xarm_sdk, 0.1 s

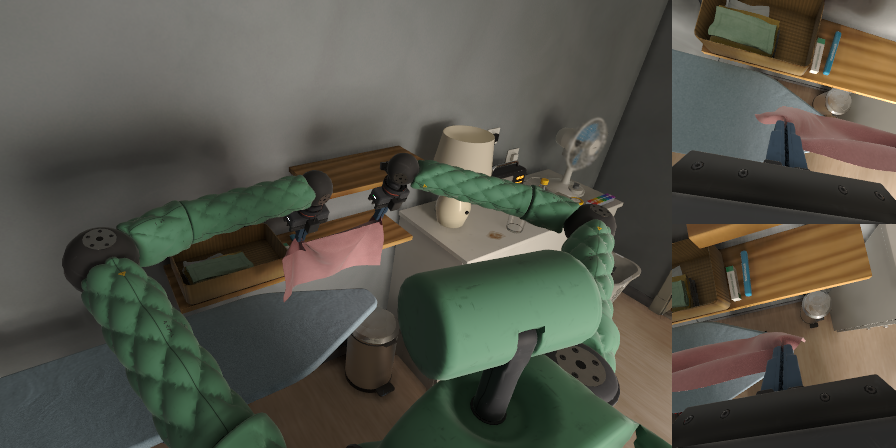R 798 -378 291, 39 1 -92, 2 -100 -1, 2. L 799 -107 291, 39 1 -92, 2 -100 0, 2. Base. Camera -119 344 975, 72 -45 -53, -50 -86 4
right.set_servo_cartesian([798.1, -377.7, 290.7, -179.5, -23.1, 0.7])
right.set_gripper_position(15)
left.set_servo_cartesian([799.4, -107.1, 291.5, 180.0, -22.9, 1.0])
left.set_gripper_position(15)
base.move(0.0, 0.0, 0.0)

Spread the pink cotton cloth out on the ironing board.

right.set_servo_cartesian([807.8, -336.7, 290.8, -179.5, -23.2, 0.7])
right.set_gripper_position(8)
left.set_servo_cartesian([809.1, -65.0, 290.8, 180.1, -22.8, 1.0])
left.set_gripper_position(0)
base.move(-0.1, 0.0, 0.0)
